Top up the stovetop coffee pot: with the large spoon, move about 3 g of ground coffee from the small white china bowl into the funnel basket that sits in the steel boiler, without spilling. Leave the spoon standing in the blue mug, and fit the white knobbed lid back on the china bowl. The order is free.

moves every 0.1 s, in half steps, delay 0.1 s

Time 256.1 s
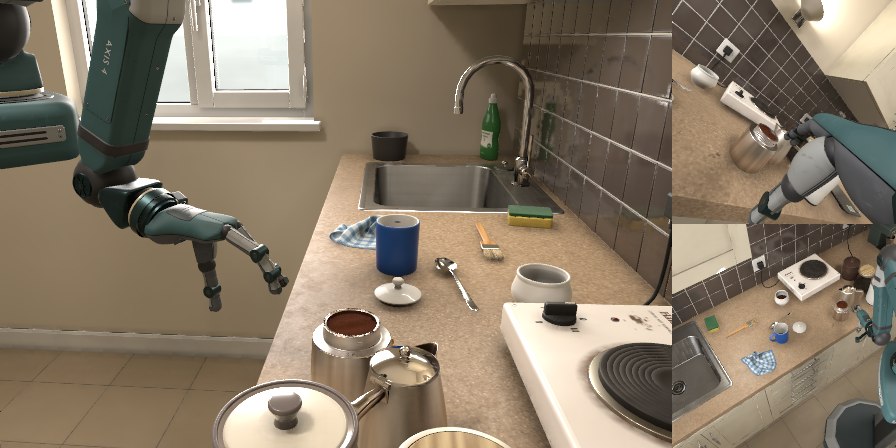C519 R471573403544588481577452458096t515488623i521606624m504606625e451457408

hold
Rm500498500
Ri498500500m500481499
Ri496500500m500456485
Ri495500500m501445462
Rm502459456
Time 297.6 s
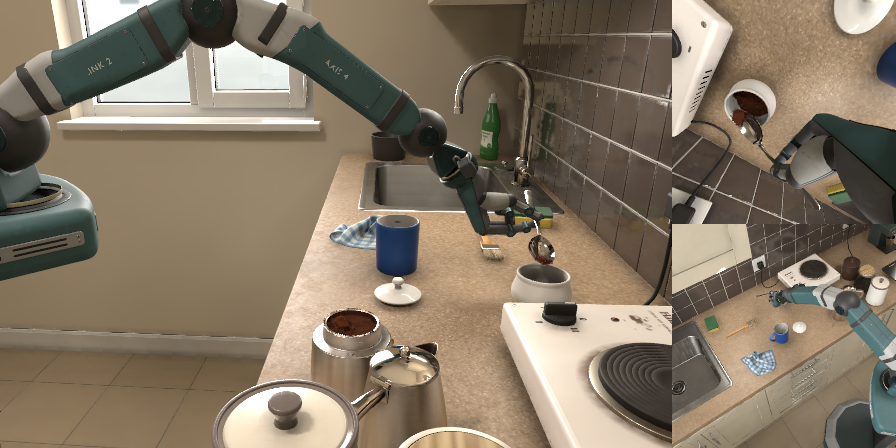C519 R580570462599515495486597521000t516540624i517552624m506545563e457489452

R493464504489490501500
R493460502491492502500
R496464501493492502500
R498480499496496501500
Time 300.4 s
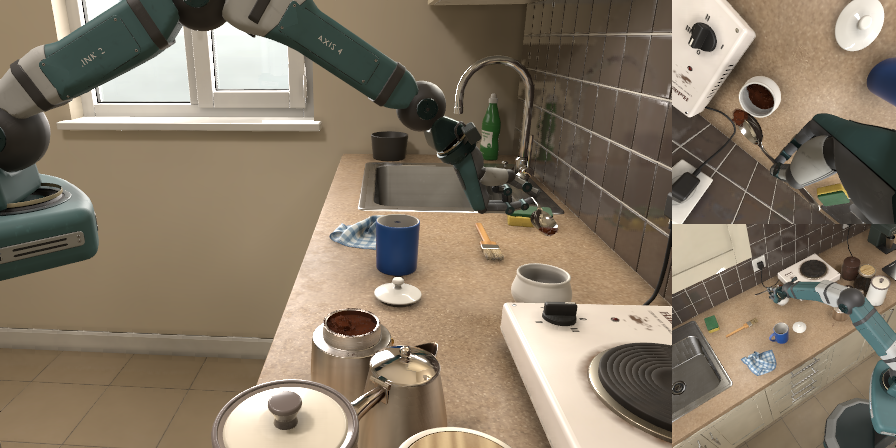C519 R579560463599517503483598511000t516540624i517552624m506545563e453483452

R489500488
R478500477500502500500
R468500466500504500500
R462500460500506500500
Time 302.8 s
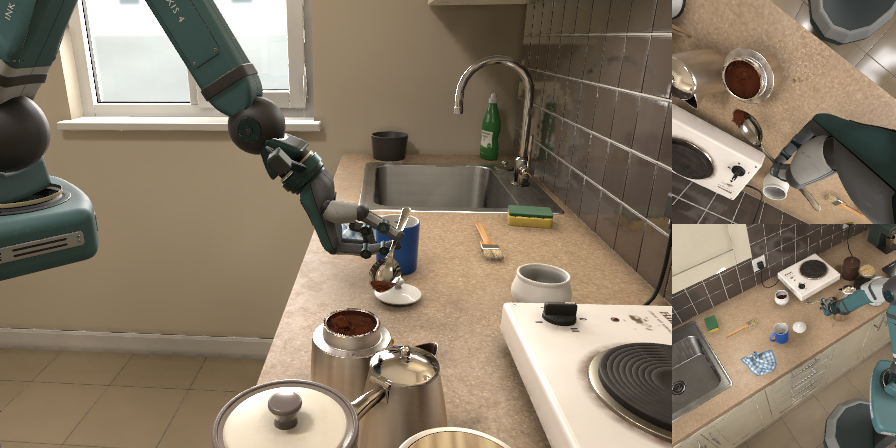C519 R518563420596516478487598514000t516540624i517552624m506545563e422454438

R475504478
R477506481499504502500
R480506484500504500500
R481504486500504500500
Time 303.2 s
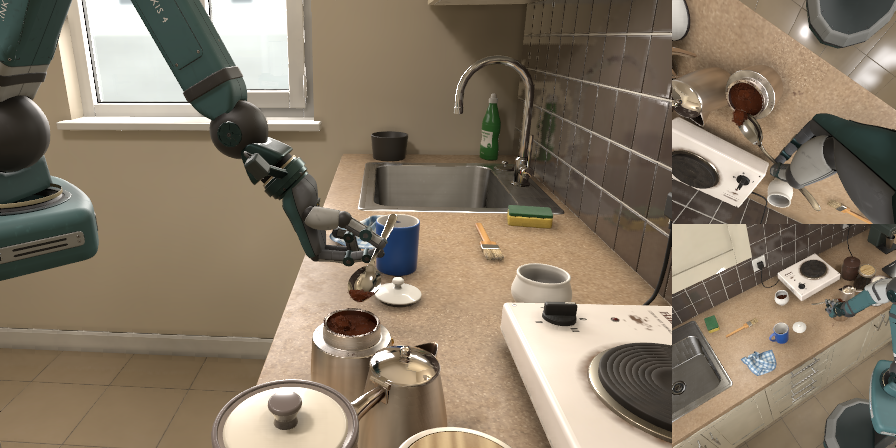C519 R512564416595517474487598515000t516540624i517552624m506545563e419452437

hold
R497500497
hold
hold
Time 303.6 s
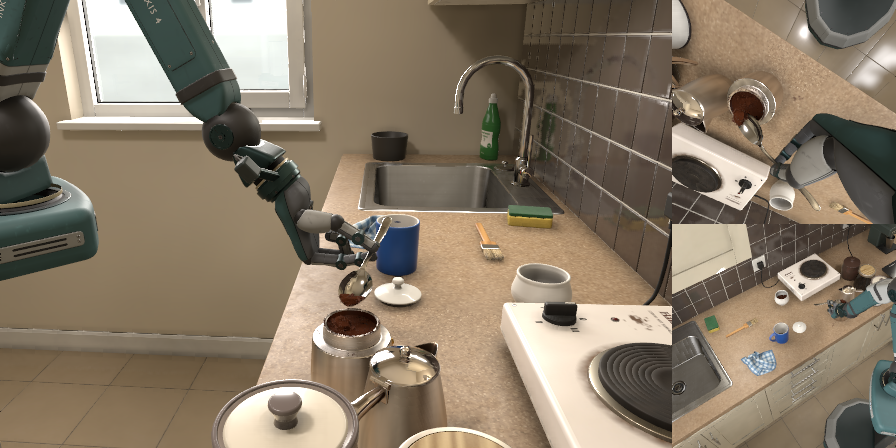C519 R510564414595517473487598515000t516540624i517552624m506545563e419452436

R502498499502504499500
R505496497507508496500
R509494497510512495500
R510494495512514493500
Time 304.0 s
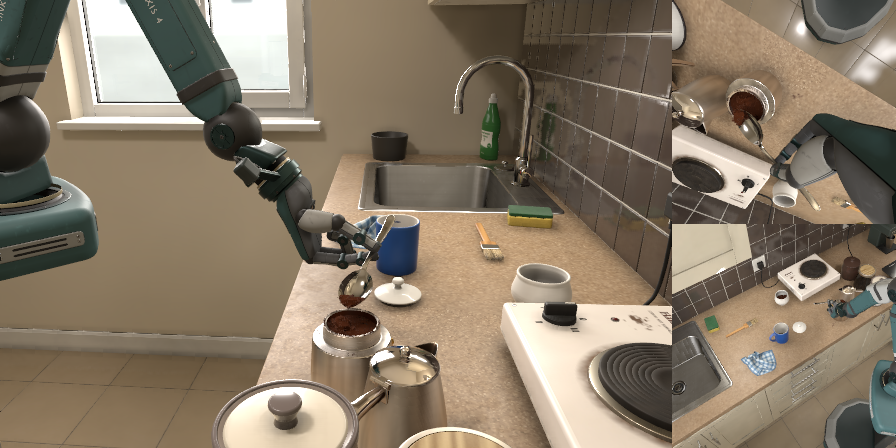C519 R511563414594516470490598519000t516540624i517552624m506545563e419452436

R512494493515516492500
R513492491515516492500
R511492491517518492500
R511492491517518491500
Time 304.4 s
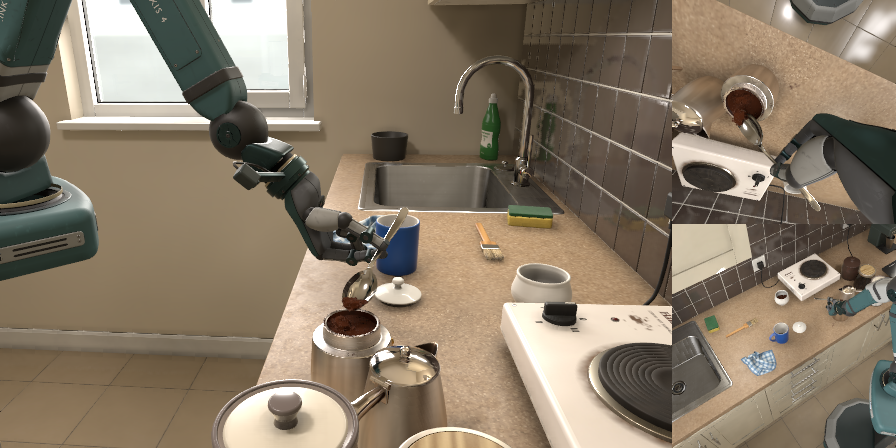C519 R514562412591514461498595530000t516540624i517552624m506545563e420453436

R511492491515516490500
R509492490515516492500
R507492492513514491500
R504490493512512489500
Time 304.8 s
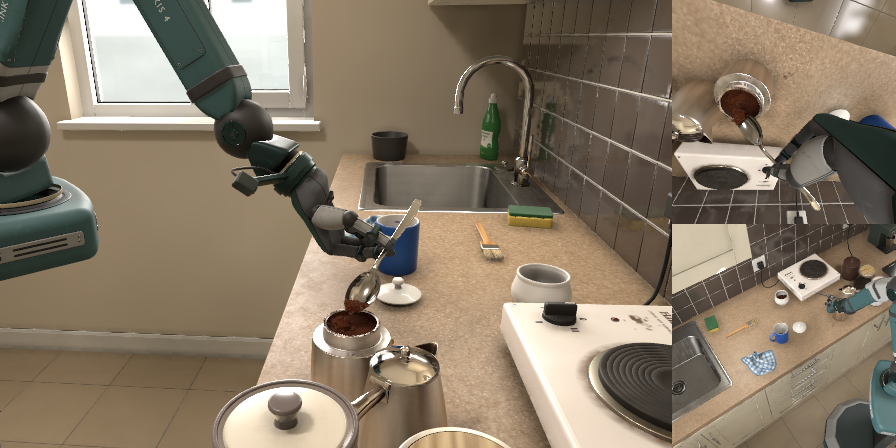C519 R516560409586514451509591541000t516540624i517552624m506545563e420453436

R502490492512512489500
R502490492513512491500
R504492493513512491500
R505492491512512489500
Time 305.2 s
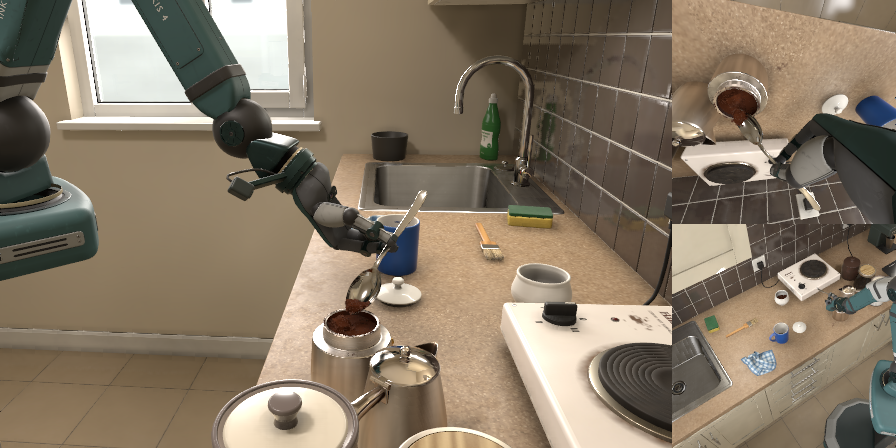C519 R516558408582512444520585548000t516540624i517552624m506545563e420453435

R503492490512512489500
R500490492512512489500
R498490491512510489500
R498492491512510489500
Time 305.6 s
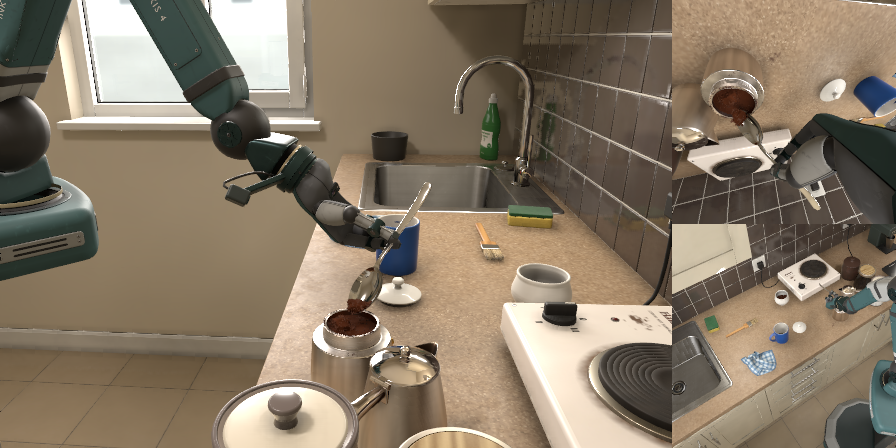C519 R516556405578511438531579553000t516540624i517552624m506545563e420453435

R498492491512510489500
R498492491512510487500
R497490491510510486500
R497492489510510486500
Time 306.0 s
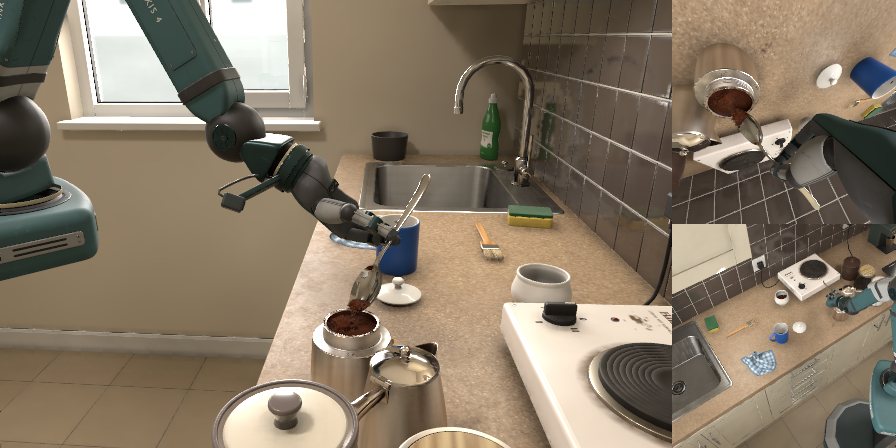C519 R516554403574509433543570557000t516540624i517552624m506545563e419453435

R495492488512510487500
R495492490512510487500
R493492489511510484500
R493492489511510483500
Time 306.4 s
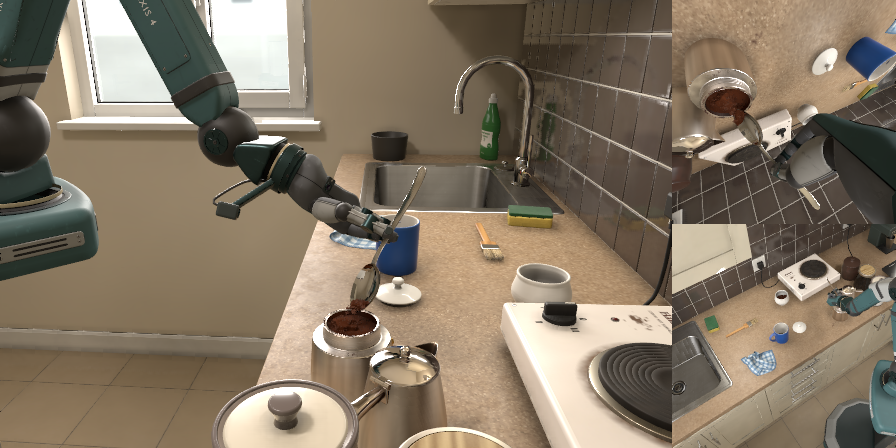C519 R515552401570508429554560559000t516540624i517552624m506545563e419453434

R492492491511510483500
R490492491511508483500
R490494491511508483500
R491494489512508481500
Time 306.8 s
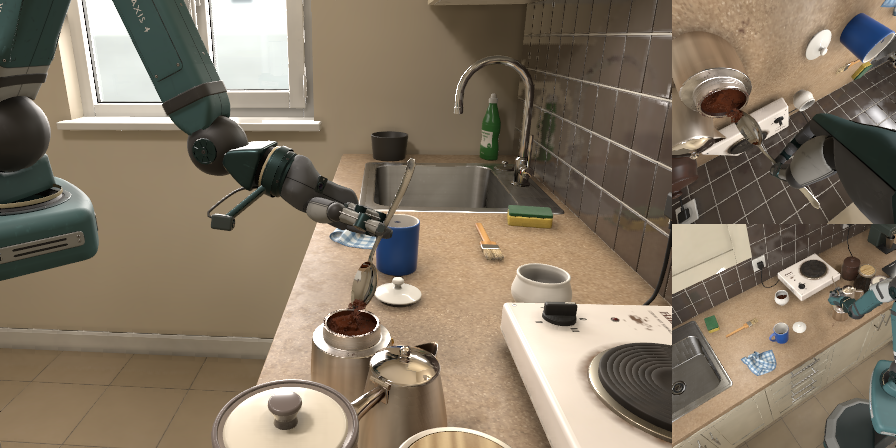C519 R513551399565506425565547560000t516540624i517552624m506545563e420453433

R491494489512508481500
R488494490513508479500
R488494492513508479500
R488496492513506479500
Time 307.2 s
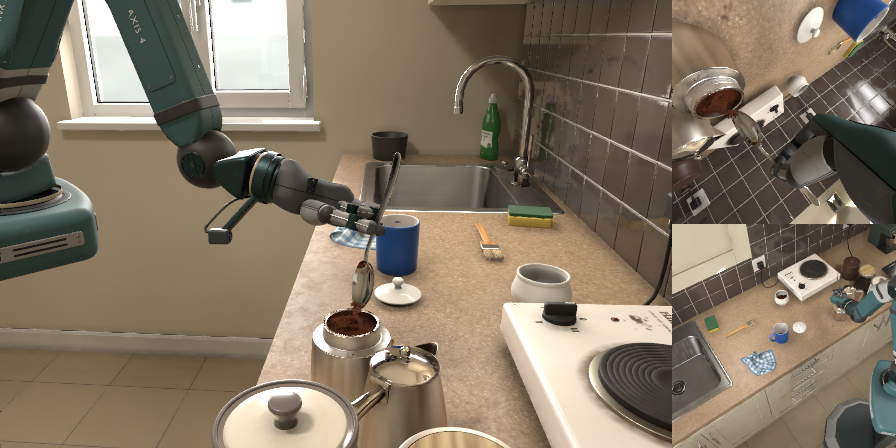C519 R510549397562504421574531560000t516540624i517552624m506545563e422454432

R488496492513506479500
R488496492512504481500
R490496493509504484500
R491494495506502487500
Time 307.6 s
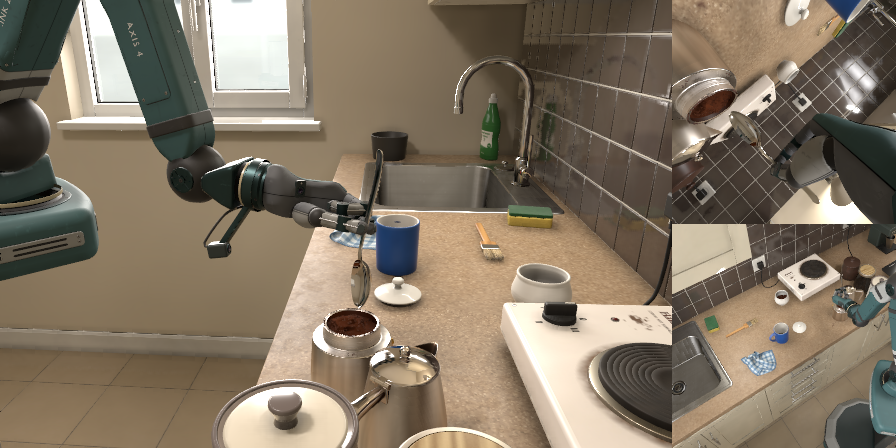C519 R508548395559502419580514559000t515540624i517552624m506545563e424456430

R493488496505502491500
R495484496504502493500
R497488497
R498496499501500498500
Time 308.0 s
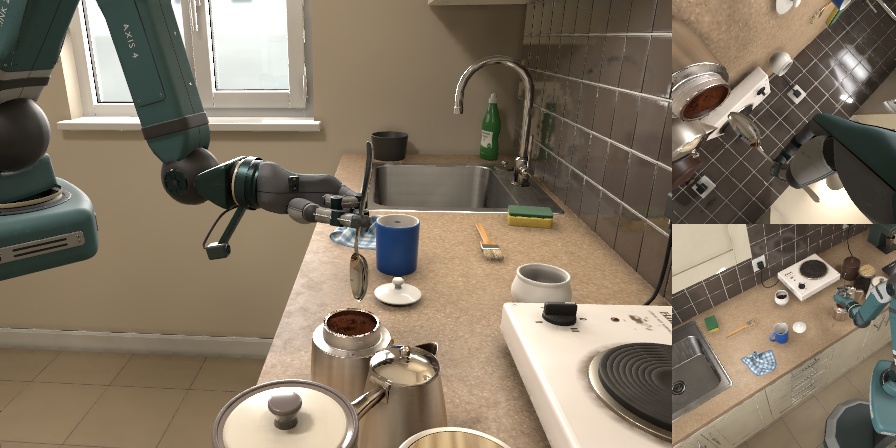C519 R506546394558501418581506558000t515540624i517552624m506545563e424456429

R500500500
hold
R502498501
R515492505500498500500
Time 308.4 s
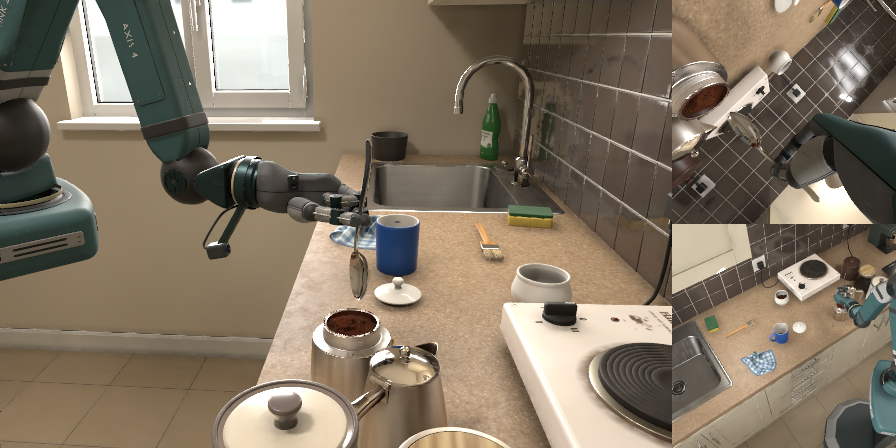C519 R506546394558501418581506558000t515540624i517552624m506545563e424456429

R532488512498496501500
R558494521496492505500
R578502531496490507500
R589506539496488507500
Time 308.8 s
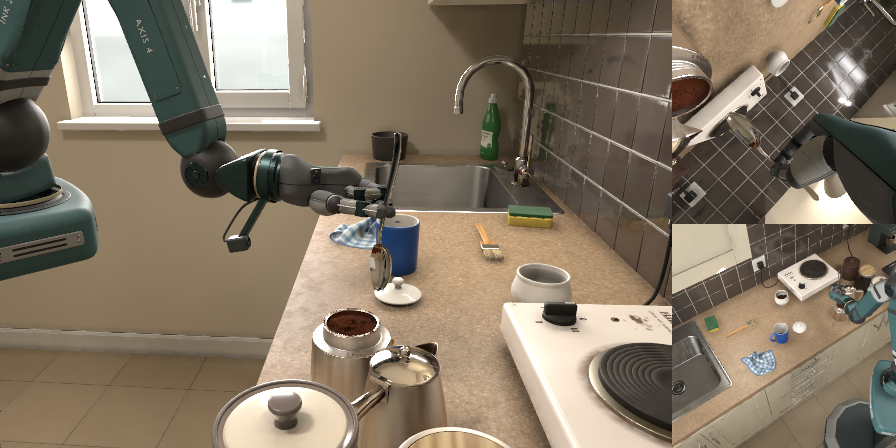C519 R515544397561501421579509561000t515540624i517552624m506545563e425456431

R589508545496486505500
R589508551496486505500
R588508555496486507500
R585508557496486507500
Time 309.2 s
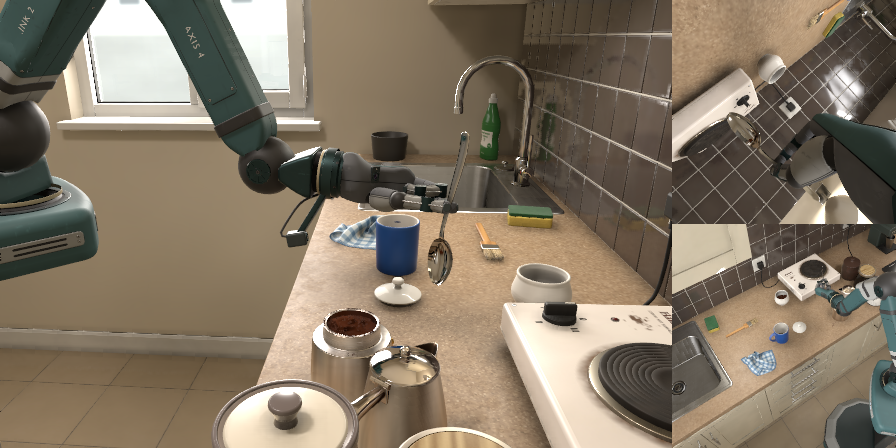C519 R535546406568501427572514568000t515540624i517552624m506545563e433461433

R584508560496486505500
R581508564496486505500
R580508567496486507500
R577506571494486507500
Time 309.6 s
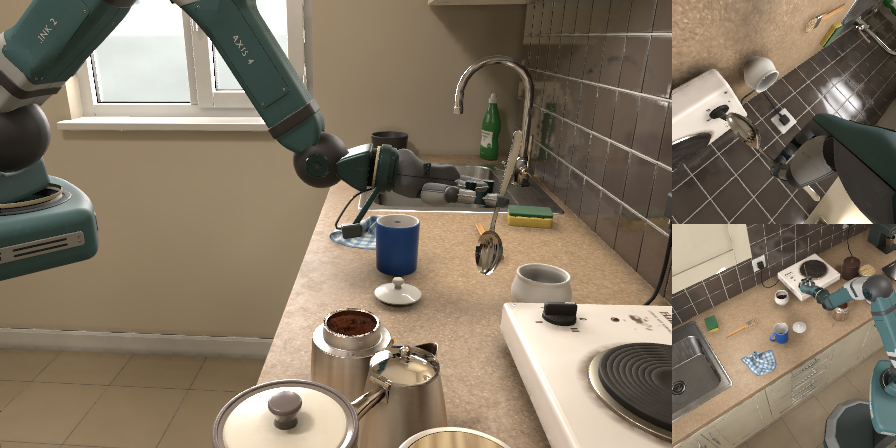C519 R553548418574502433565519573000t515540624i517552624m506545563e440467437

R575508572494486505500
R574508574496488505500
R572508575496488505500
R565506576494488505500
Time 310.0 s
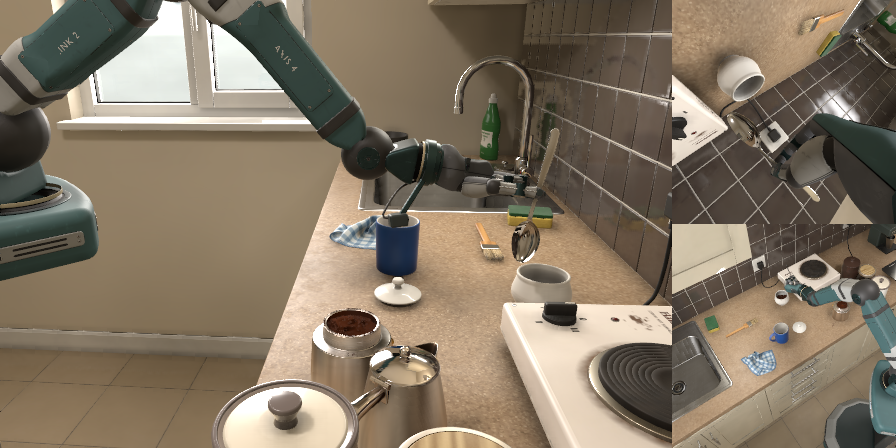C519 R570549433580503440557525578000t515540624i517552624m506545563e448475442

R558506571495488503500
R545506559497490503500
R529504542
R514500523
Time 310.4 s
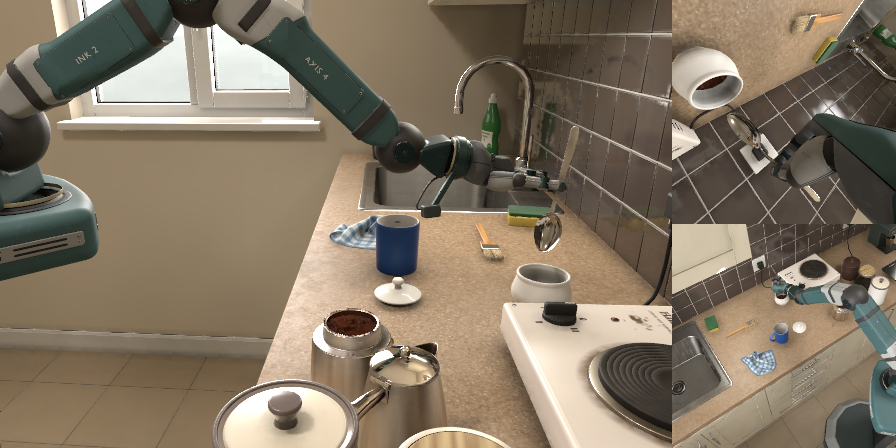C519 R582551445584503446551529581000t515540624i517552624m506545563e453483447

R503500509500498500500
hold
hold
R500524506498498501500
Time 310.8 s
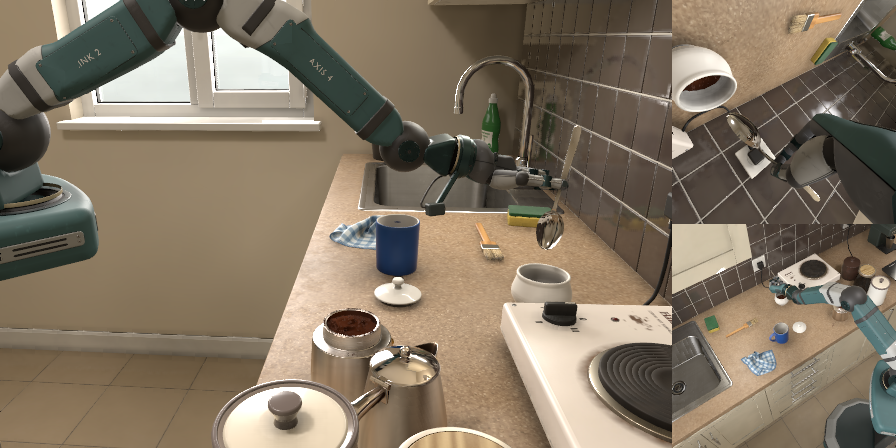C519 R583551447585503447550529582000t515540624i517552624m506545563e454484448

R502548509495498503500
R502558507497498503500
R499556504
R497550503
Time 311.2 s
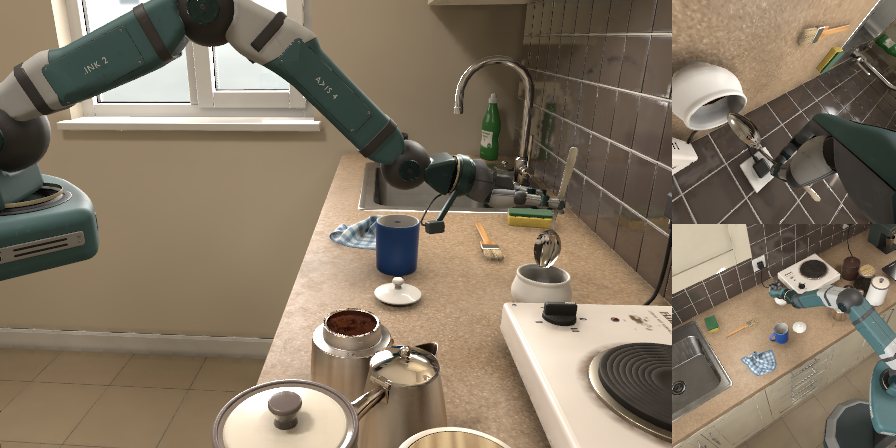C519 R583561449585504447549531581000t515540624i517552624m506545563e457489448

R497544503
R499540504
R499538502498500501500t502510496i502490496
R499528502494498505500
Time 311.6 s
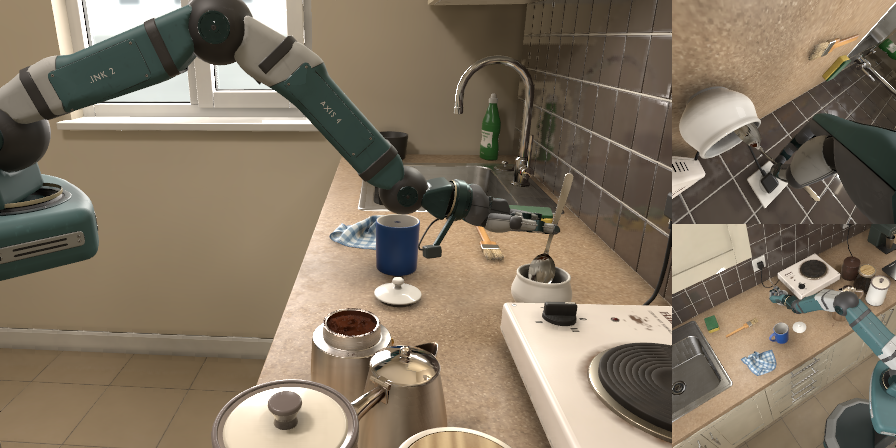C519 R583570449585504448549531582000t515540624i517552624m506545563e460495449

R501518504492498506500
R500508506489496507500
R501504504489496509500
R503502505489496507500
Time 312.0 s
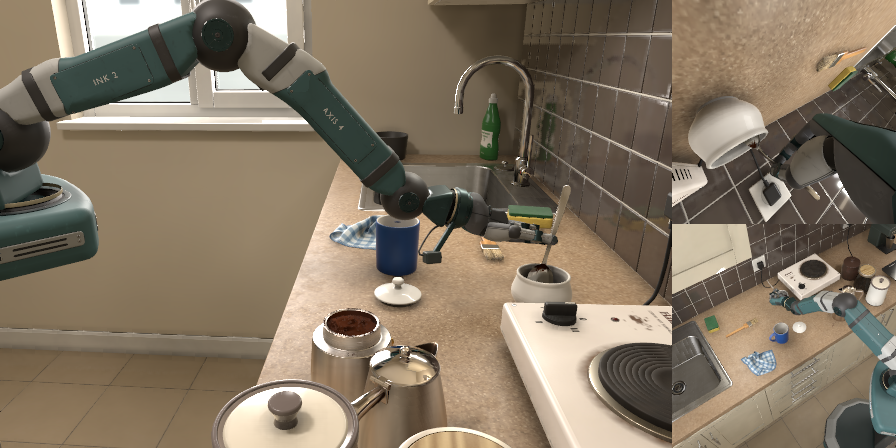C519 R583574450586504449545539580000t516539623i517552624m506545563e461497449

R503504505489496507500
R501504504491496510500
R501502502491496510500
R501502502489496507500
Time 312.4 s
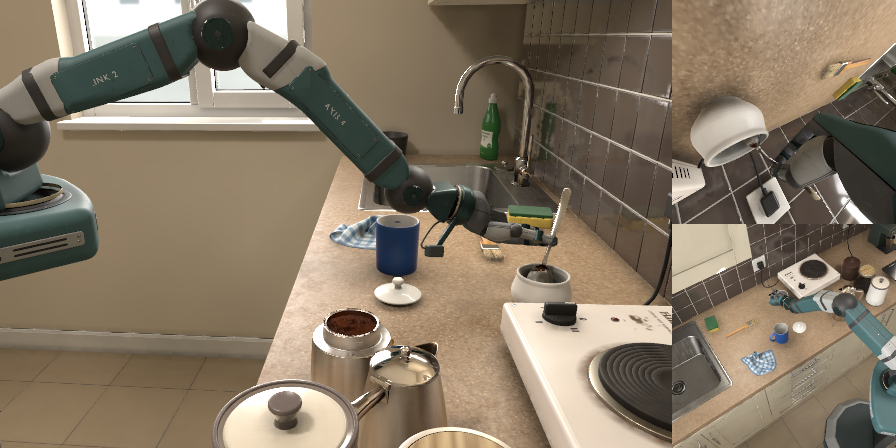C519 R583575451587506451540548578000t516539623i517552624m506545563e460497450

R501504504489496507500
R501504504489496509500
R501504504489494507500
R501504504489494507500
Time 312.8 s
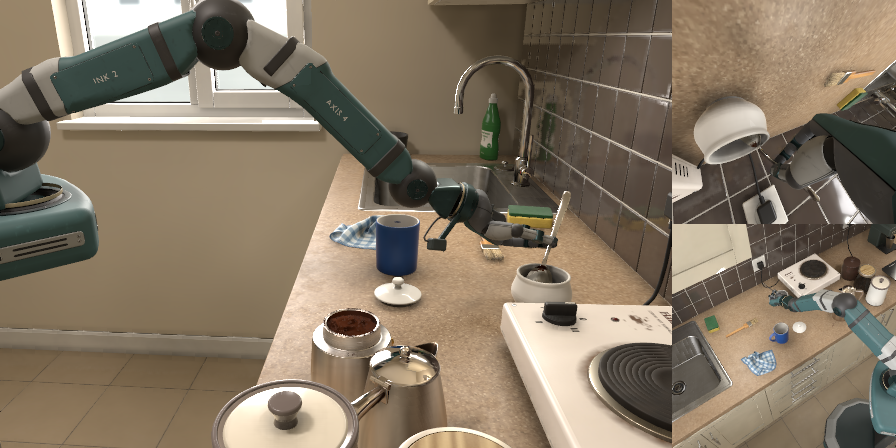C519 R584576452588508454534556575000t516539623i517552624m506545563e460497450

R499504504489494507500
R499504502489494507500
R499504502489494507500
R499506504489494507500
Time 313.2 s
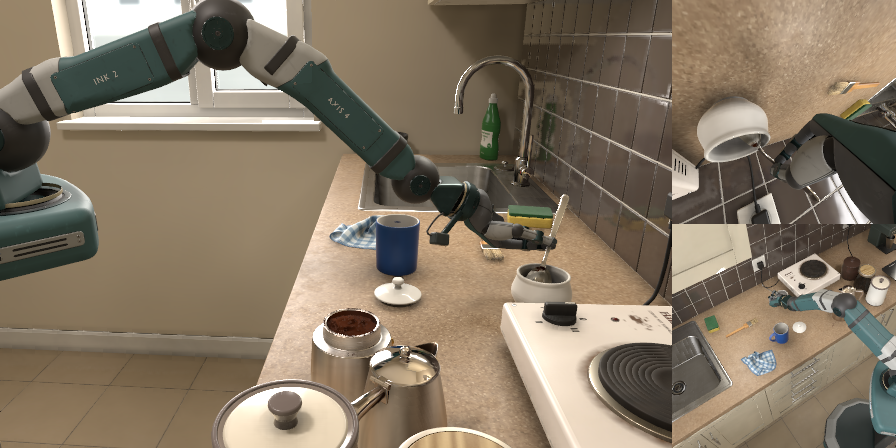C519 R584577453590509457528564571000t516539623i517552624m506545563e460497450

R499506504489494507500
R499504502489494507500
R499504502489494507500
R498506501488494507500
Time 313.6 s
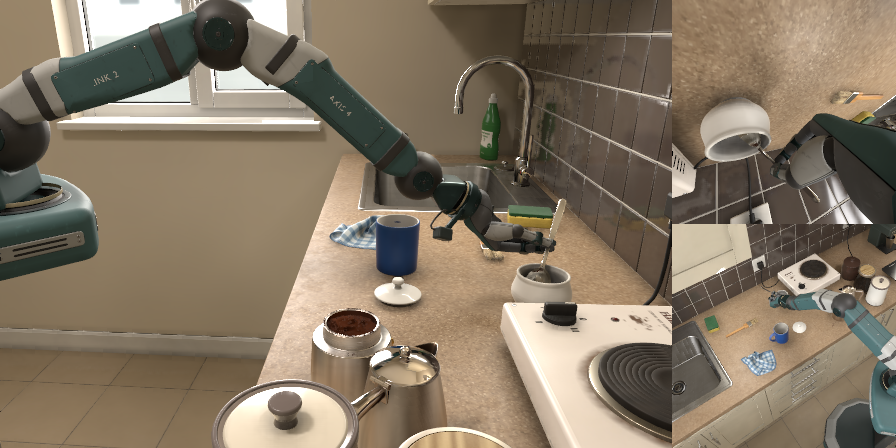C519 R584578453591510460521571567000t516539623i517552624m506545563e460497451

R498506501488494505500
R498506501488494505500
R496506501490494505500
R496506499490494505500
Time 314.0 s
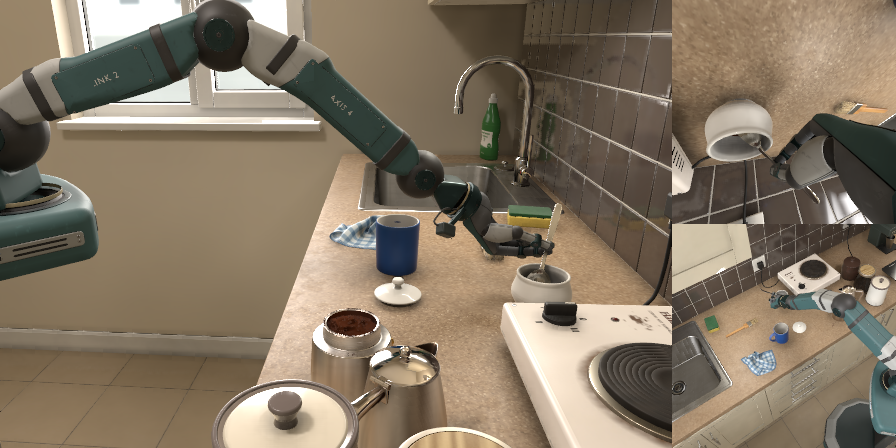C519 R583579454593511464515577561000t516539623i517552624m506545563e461497451

R496506499488492505500
R496506499488492507500
R496506499490492505500
R496504499490494505500
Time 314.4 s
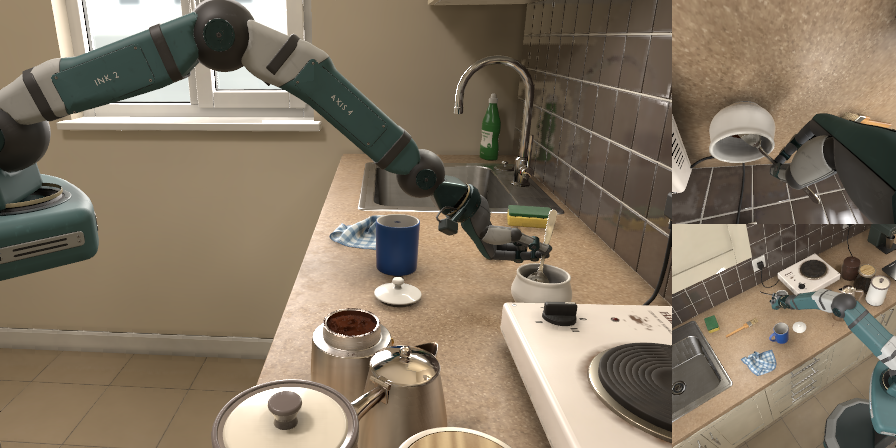C519 R582581454594512468508583555000t516539623i517552624m506545563e461497451

R496504499490492505500
R498504501488492505500
R498504501489492503500
R498502501489492503500
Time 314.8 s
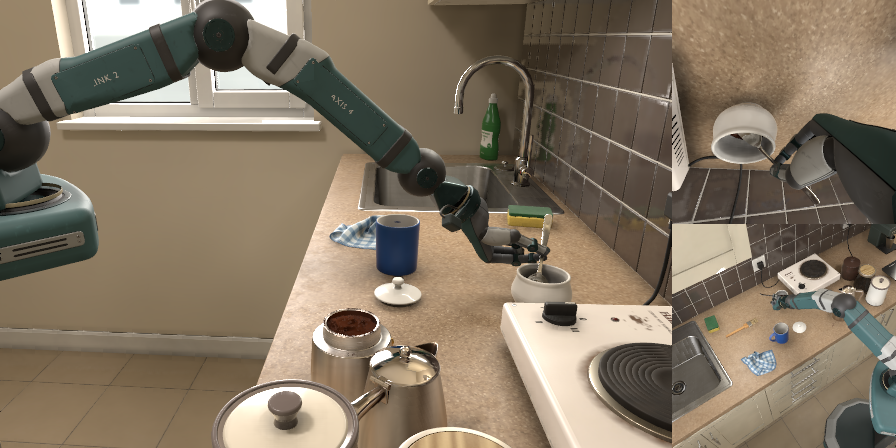C519 R582582454595513473502587549000t516539623i517552624m506545563e461497451

R496502501490492505500
R496502501490492505500
R496502501489492503500
R496502499489490503500
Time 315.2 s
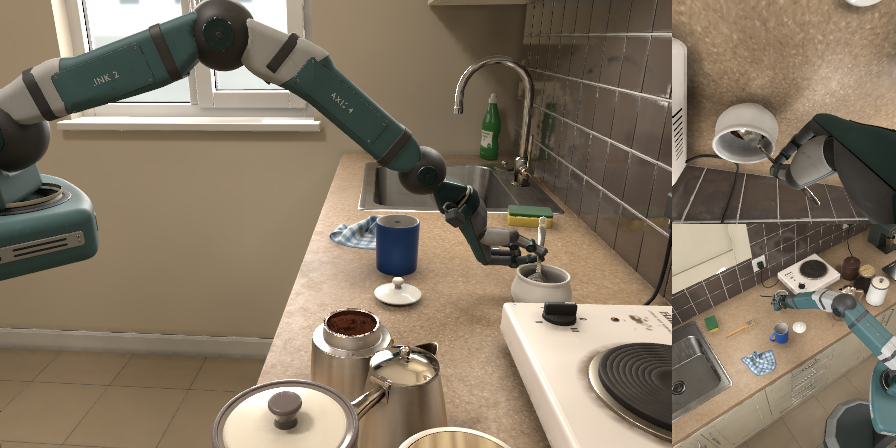C519 R581582455597514478497591542000t516539624i517552624m506545563e460497451

R498500499489492503500
R498498501489492501500
R497500503489490501500
R497500503489490503500
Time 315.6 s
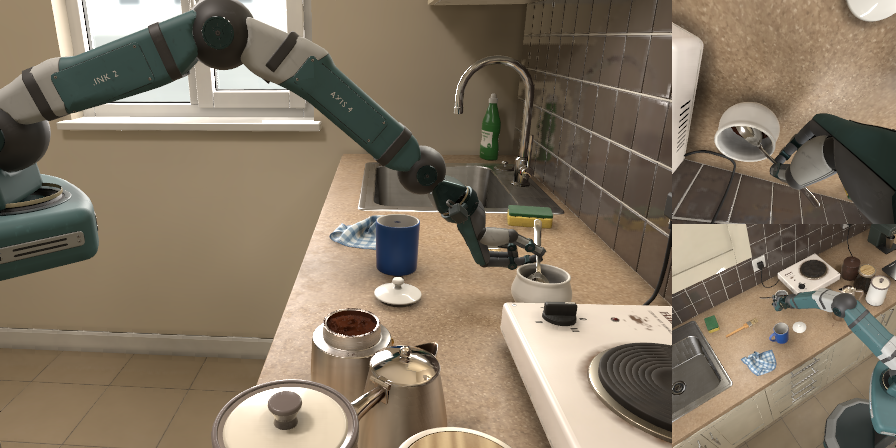C519 R580583455598514483493594534000t516539624i517552624m506545563e460496451

R498498501491492503500
R496498499491492502500
R496498499489490501500
R498498501489490501500
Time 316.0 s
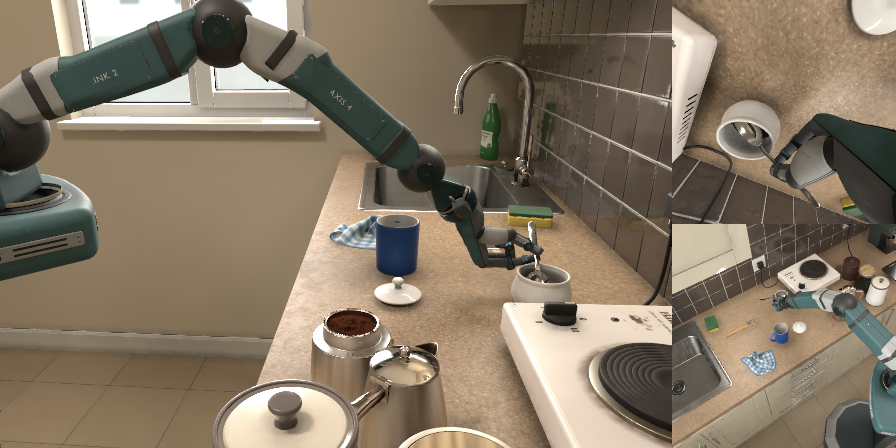C519 R580583456598514489489596526000t516539624i517552624m506545563e460496451

R498500501491490502500
R498496501491492503500
R497490503493492502500
R502482509498498499500
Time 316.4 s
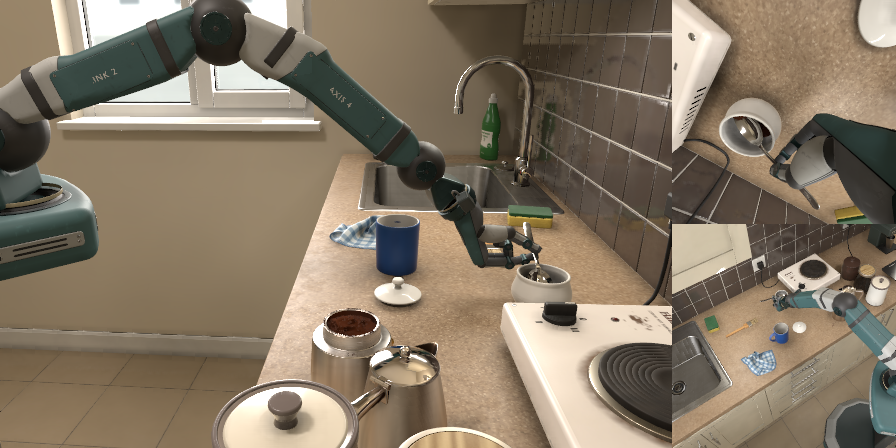C519 R579582457599515495486597518000t516539624i517552624m506545563e460495451

R505478512504502499500
R508478509509508498500
R508480507513512498500
R509480505515512498500
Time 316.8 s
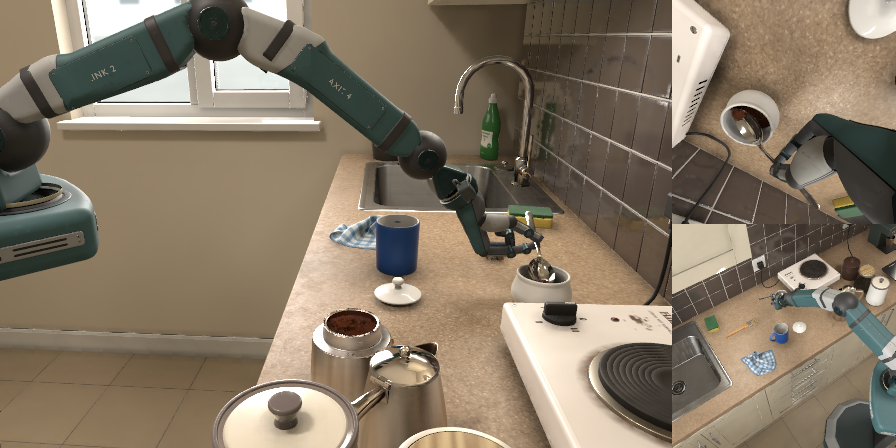C519 R580578458599515493487597523000t516539624i517552624m506545563e459494451

R507482504513512498500
R508482502513512498500
R507482504513510498500
R502484507502502499500
